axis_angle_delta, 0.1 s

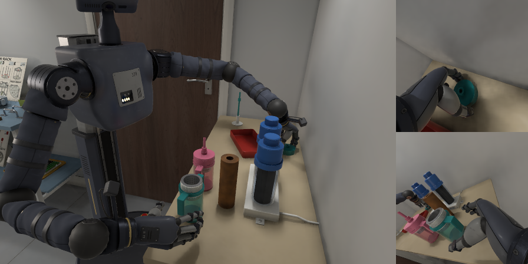R 469 -204 76, -14 93 -34, 99 15 1, 94, tips 15 -8 124, 21 101 126, 4 101 125, -12 102 122, -28 101 104. L 614 405 22, 0 0 -100, -35 -94 0, 78, tips 15 -1 124, 23 -94 126, 6 -93 126, -10 -41 66, -22 -39 59. Base. Camera 749 -592 524, -46 78 -42, 86 51 1

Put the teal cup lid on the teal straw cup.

right position: 0.0 0.0 0.0; gripper: 9.4; thumb: 0.0 0.0 0.1; index: 0.0 0.0 0.0; middle: 0.0 0.0 0.0; ring: 0.0 0.0 0.0; little: 0.0 0.0 0.0
left position: 0.0 0.0 -0.3; gripper: 7.0; thumb: 0.0 -0.5 0.0; index: 0.0 0.4 0.0; middle: 0.0 0.4 0.0; ring: 0.0 0.0 0.0; little: 0.0 0.0 0.0
base: 0.0 0.0 0.0
